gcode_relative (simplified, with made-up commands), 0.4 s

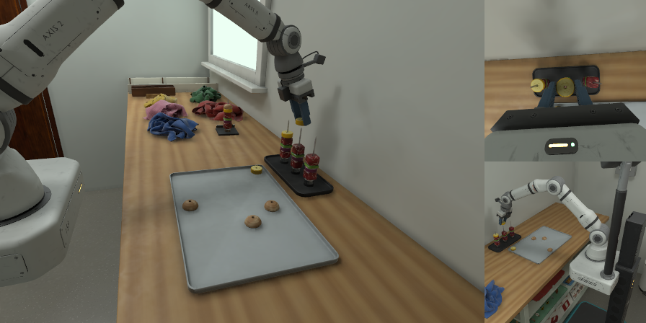R 774 128 184, 38 0 -93, 3 -100 2, 37. Base. Camera 334 -575 412, 31 85 -42, 94 -33 4

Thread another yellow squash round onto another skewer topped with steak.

G91 G1 X0.8 Y-0.5 Z-24.3 A0.0 B0.0 C0.0 S33.3
